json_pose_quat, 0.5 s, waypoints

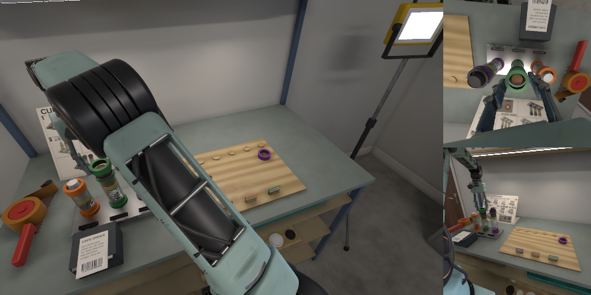R 575 287 226, 0 -1 -100, -33 94 -1, 58. Base. Camera -1 104 691, 71 -27 -65, -36 -93 0
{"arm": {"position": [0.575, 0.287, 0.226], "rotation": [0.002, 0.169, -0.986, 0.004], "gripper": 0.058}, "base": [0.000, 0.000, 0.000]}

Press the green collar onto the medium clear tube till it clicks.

{"arm": {"position": [0.576, 0.287, 0.213], "gripper": 0.044}}
